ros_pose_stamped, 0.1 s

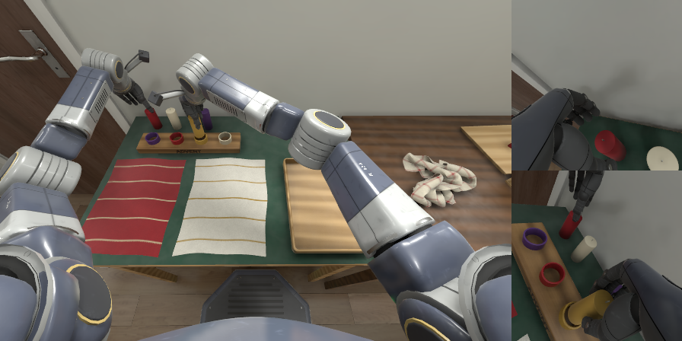R 614 208 118, 0 0 -100, 84 54 0, 28, tips 15 24 124, 22 67 126, 4 67 125, -12 60 122, -28 83 109. L 719 412 111, 13 -16 -98, -76 -65 1, 66, tips 15 -6 125, 21 -87 126, 4 -87 125, -12 -88 122, -28 -89 109. Base. Head 0 55. Camera 107 2 556, 57 0 -82, 0 -100 0
right_pose: {position: {x: 0.6143, y: 0.2084, z: 0.1180}, orientation: {x: -0.481, y: -0.877, z: 0.000, w: 0.002}}
right_gripper: {position: 0.0282}
right_thumb: {thumb_x: 0.0154, thumb_y: 0.0237, thumb_z: 0.1243}
right_index: {index_x: 0.0216, index_y: 0.0669, index_z: 0.1258}
right_middle: {middle_x: 0.0043, middle_y: 0.0668, middle_z: 0.1251}
right_ring: {ring_x: -0.0122, ring_y: 0.0600, ring_z: 0.1217}
right_little: {little_x: -0.0275, little_y: 0.0829, little_z: 0.1092}
left_pose: {position: {x: 0.7192, y: 0.4123, z: 0.1111}, orientation: {x: 0.903, y: -0.417, z: 0.094, w: 0.046}}
left_gripper: {position: 0.0658}
left_thumb: {thumb_x: 0.0153, thumb_y: -0.0063, thumb_z: 0.1246}
left_index: {index_x: 0.0210, index_y: -0.0871, index_z: 0.1256}
left_middle: {middle_x: 0.0041, middle_y: -0.0871, middle_z: 0.1249}
left_ring: {ring_x: -0.0124, ring_y: -0.0877, ring_z: 0.1216}
left_little: {little_x: -0.0277, little_y: -0.0894, little_z: 0.1092}
base: {forward: 0.0000, left: 0.0000, turn_left: 0.000}
head: {pan: 0.000, tilt: 0.959}

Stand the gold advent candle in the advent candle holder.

right_pose: {position: {x: 0.6147, y: 0.2086, z: 0.1061}, orientation: {x: -0.481, y: -0.877, z: -0.001, w: 0.002}}
right_gripper: {position: 0.0134}
right_thumb: {thumb_x: 0.0172, thumb_y: 0.0484, thumb_z: 0.1166}
right_index: {index_x: 0.0205, index_y: 0.0507, index_z: 0.1209}
right_middle: {middle_x: 0.0040, middle_y: 0.0587, middle_z: 0.1224}
right_ring: {ring_x: -0.0122, ring_y: 0.0599, ring_z: 0.1218}
left_pose: {position: {x: 0.7195, y: 0.4121, z: 0.1109}, orientation: {x: 0.903, y: -0.417, z: 0.094, w: 0.047}}
left_gripper: {position: 0.0662}
left_thumb: {thumb_x: 0.0154, thumb_y: -0.0059, thumb_z: 0.1246}
left_index: {index_x: 0.0210, index_y: -0.0868, index_z: 0.1256}
left_middle: {middle_x: 0.0041, middle_y: -0.0871, middle_z: 0.1248}
left_ring: {ring_x: -0.0124, ring_y: -0.0875, ring_z: 0.1216}
left_little: {little_x: -0.0276, little_y: -0.0895, little_z: 0.1087}
base: {forward: -0.0001, left: 0.0002, turn_left: 0.000}
